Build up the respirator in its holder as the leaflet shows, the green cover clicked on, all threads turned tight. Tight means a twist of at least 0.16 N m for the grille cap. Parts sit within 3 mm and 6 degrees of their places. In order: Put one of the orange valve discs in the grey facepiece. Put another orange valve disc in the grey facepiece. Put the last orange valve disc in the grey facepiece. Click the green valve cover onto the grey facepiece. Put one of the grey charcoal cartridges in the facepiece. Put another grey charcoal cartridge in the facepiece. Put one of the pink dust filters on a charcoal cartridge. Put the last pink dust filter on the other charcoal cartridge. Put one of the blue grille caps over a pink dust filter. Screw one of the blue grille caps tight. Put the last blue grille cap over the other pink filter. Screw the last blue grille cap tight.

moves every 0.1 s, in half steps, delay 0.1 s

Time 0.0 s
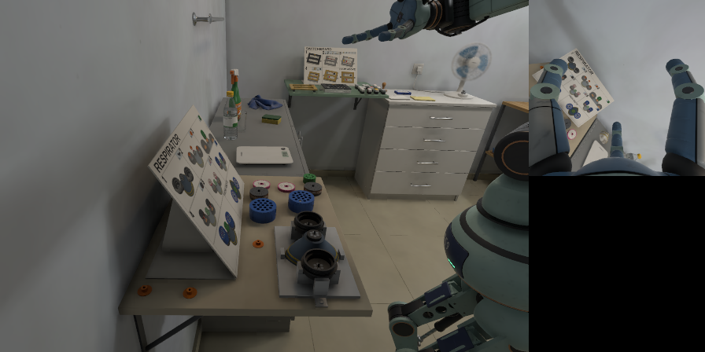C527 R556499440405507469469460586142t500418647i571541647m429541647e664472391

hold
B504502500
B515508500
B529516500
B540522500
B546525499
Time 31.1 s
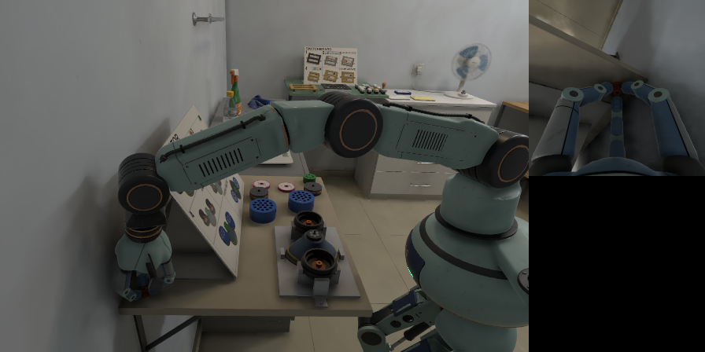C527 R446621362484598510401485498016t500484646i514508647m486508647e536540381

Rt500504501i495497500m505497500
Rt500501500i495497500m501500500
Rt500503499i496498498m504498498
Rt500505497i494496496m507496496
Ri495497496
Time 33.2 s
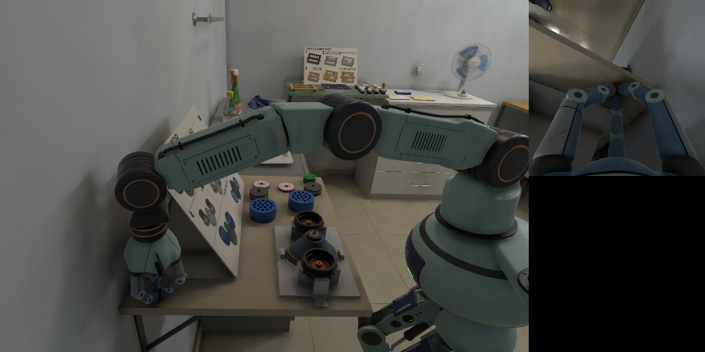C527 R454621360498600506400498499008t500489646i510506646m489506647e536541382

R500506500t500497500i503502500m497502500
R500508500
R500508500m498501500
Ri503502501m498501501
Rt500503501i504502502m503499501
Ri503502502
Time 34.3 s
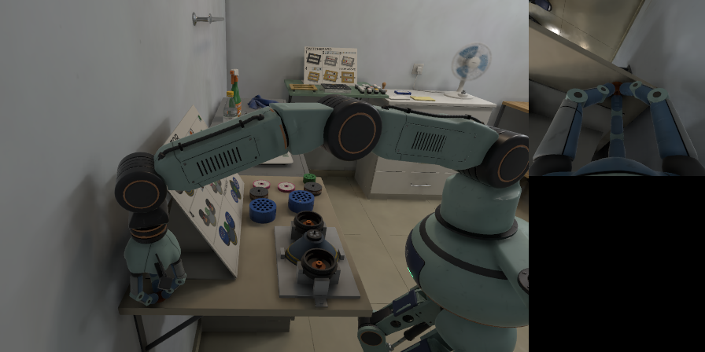C527 R454621360498600506400498499009t500488646i511507645m490506646e536542381

Rm505497498
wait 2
R500500500
R502490500
R512478497m505496497
R529468493
R553464488498500500500
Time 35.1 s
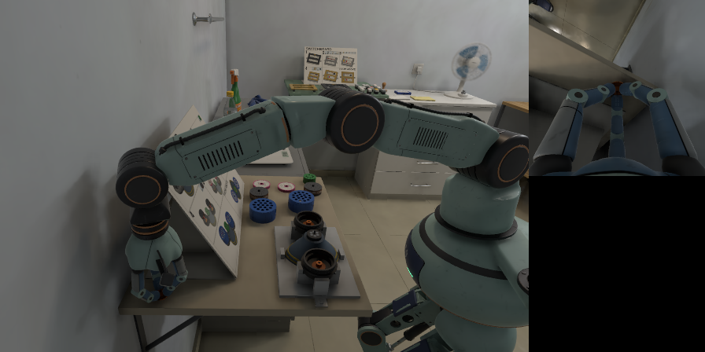C527 R456618359498600506400499499008t500488647i511507645m490506646e537538382

R574466483
R590470481498500499500
R598472481
R601472493
R599474508499500496500
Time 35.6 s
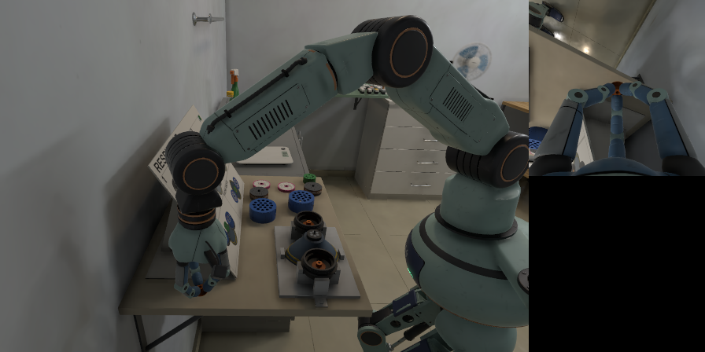C527 R478610354498600504400498499008t500488647i511506645m490506646e549511382

R597474525497500497500
R593476540
R587478556497500497500
R579480566
R572482572
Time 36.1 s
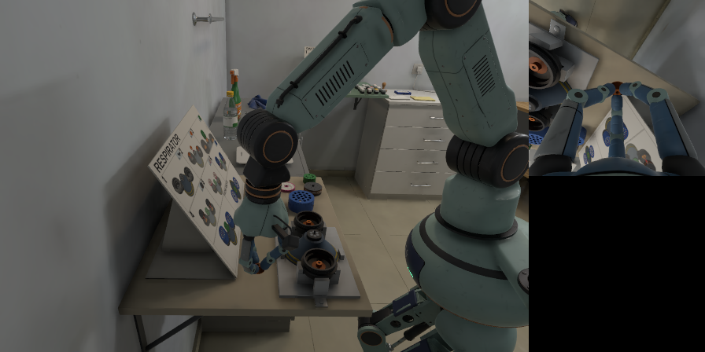C527 R504603364498600502400498499008t500488647i511506645m490506646e567490390

R571484577500502498500
R571484577
R569482575499500496500i496497498m504496498
R561484567
R550488557500500498500
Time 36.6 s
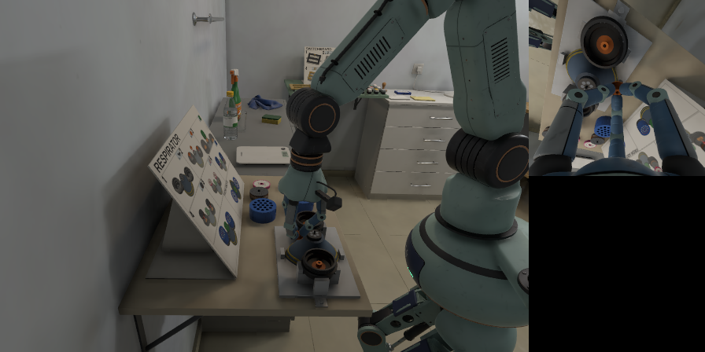C527 R523598384499600500400499499008t500488647i511506645m490506646e584478402

R538492542
R523494527
R512496514
hold
hold
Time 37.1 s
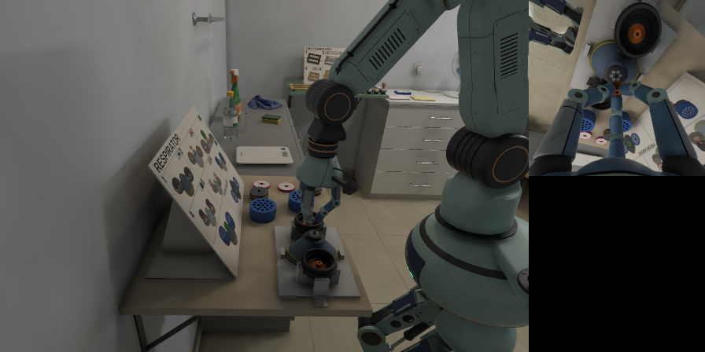C527 R531597392500600500400500499008t500488647i511506645m490506646e593474406

hold
hold
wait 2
R506508492506500500500
R513516484511500501500
R509516487508500500500
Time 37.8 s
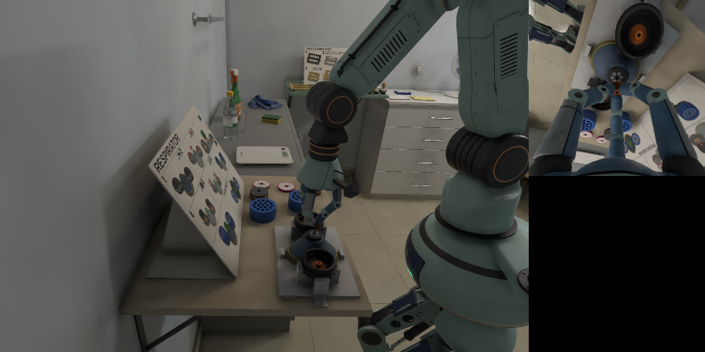C527 R532598391499600504400500499008t500488647i511506645m490506646e592474405

R505514495
R501514498
R500514500
R500514500
R500514500
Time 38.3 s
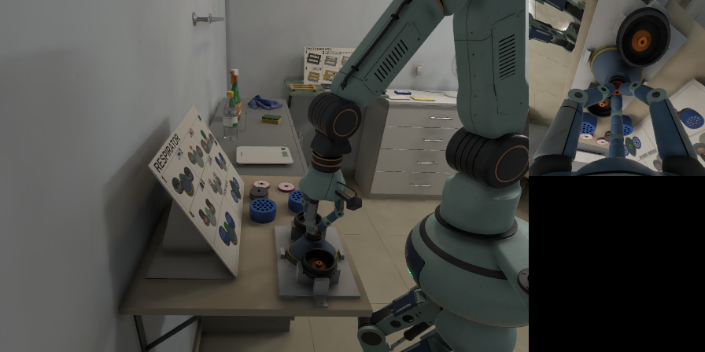C527 R533602390500600506400500499008t500488647i511506645m490506646e590475404

R500508500
hold
R500502500
hold
Rt500503498i497498498m503498498
Rt500501500i499499500m501499500
Rt500499500i501501500m499501500
Rt500497500i503502500m497502500
Rt500496500i504502500m496502500
hold
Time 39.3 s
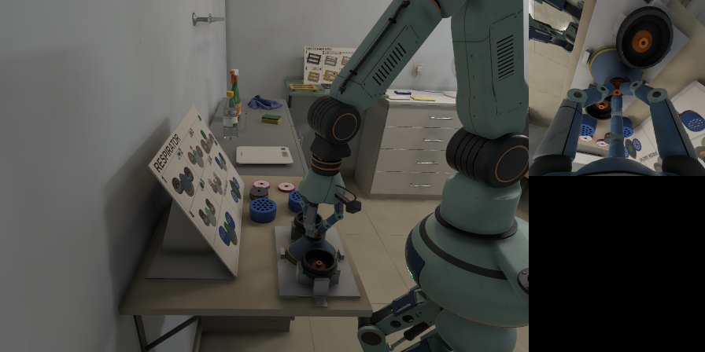C527 R533603390500600506400500499011t500487647i512507645m489506646e589476404

Ri503502501
hold
Ri503502501
hold
Ri503502501
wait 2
R500484502i503501501
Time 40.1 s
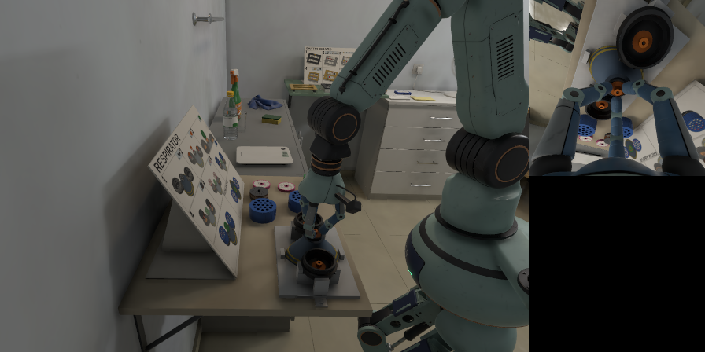C527 R533603390500600506400500499018t500484647i515509645m486508646e588476404

R501468510t500493500i507504501m494503500
R504474540500502500500t500481500i516509501m484510500
R508488572500504500500i512507500
R510502596500504500500i508505500
R511508607500504500500
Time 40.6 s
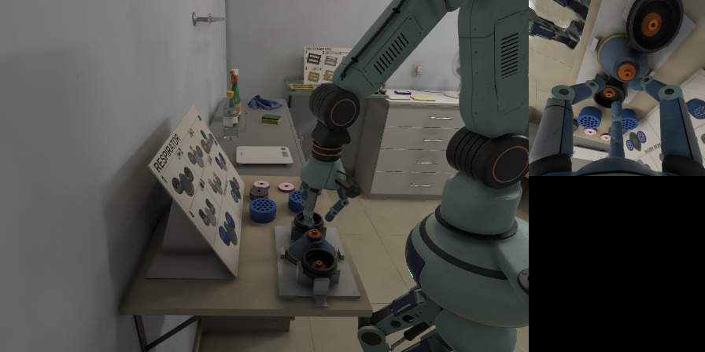C527 R534598399500600505400500500046t500468647i528516646m474515646e594473407

R512514611500504500500
R510516611500506500500
R512516612500506500500
R512516612500506500500
R512516612500506500500
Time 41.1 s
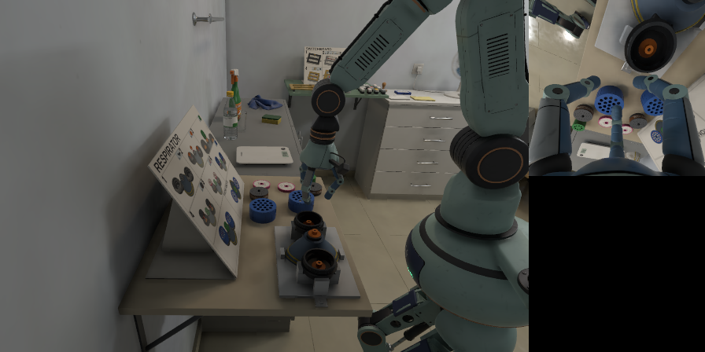C527 R537602428500600502400500505054t500465647i530517646m470518646e594474413

R512516611
R512516612502504500500
R512516612502506500500
R512516612500506500500
R512516611500506500500
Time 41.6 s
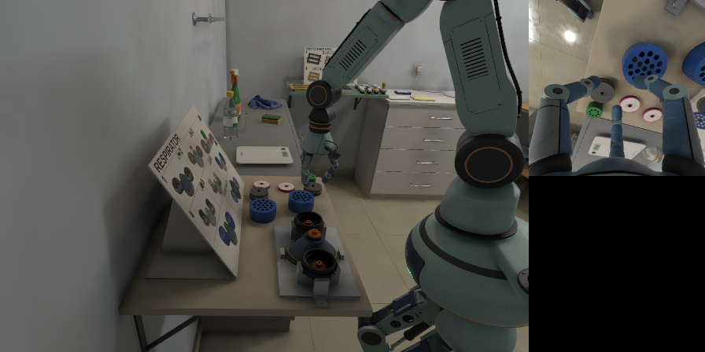C527 R541606461500600500401500510054t500465647i530517646m470518646e587479427

R509514599
R509512584502504500500
R508510562
R504508540
R501504520
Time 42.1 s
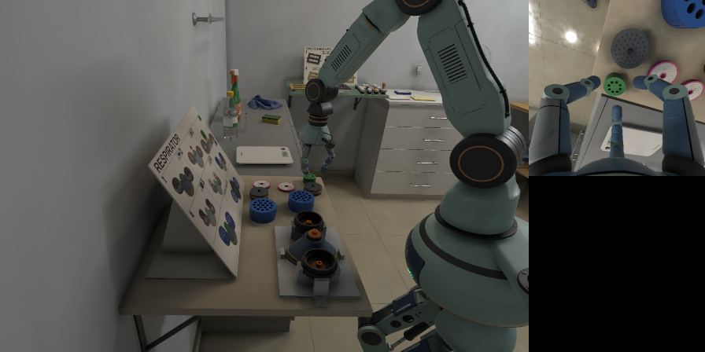C527 R544610483500600500401500514054t500465647i530517646m470518646e584484437

hold
hold
R500500500500500500500
hold
hold
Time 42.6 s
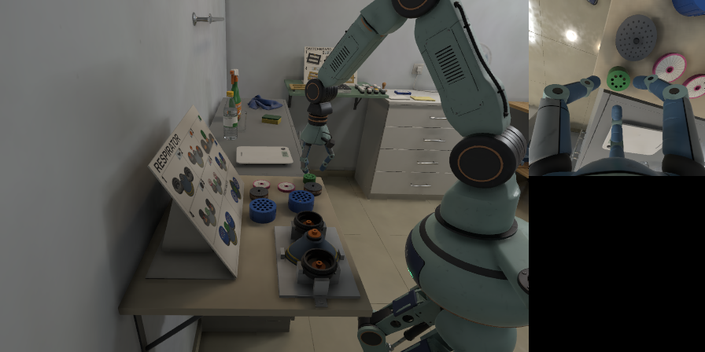C527 R544610485500600500401500514054t500465647i530517646m470518646e583484439

hold
R500514498
R497528497
R497536497
R497534497
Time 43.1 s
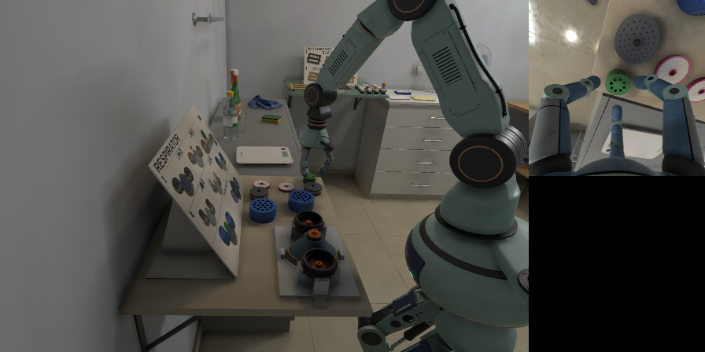C527 R544614485500600500401500514054t500465647i530517646m470518646e582486440

R500524498
R500514500
R500508500
hold
hold
